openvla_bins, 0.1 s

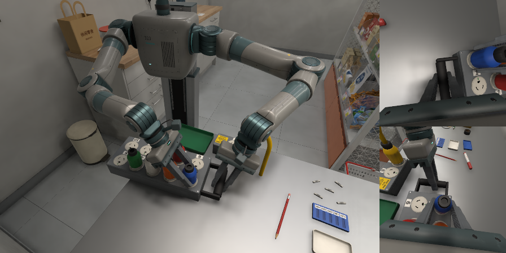R 3 168 652, 55 74 38, -36 62 -70, 47. L 105 208 692, -33 79 52, -90 -42 7, 30. Camera 646, -2 -75 -66

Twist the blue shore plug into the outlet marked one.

128 128 127 128 132 132 74 128 128 128 128 128 128 0
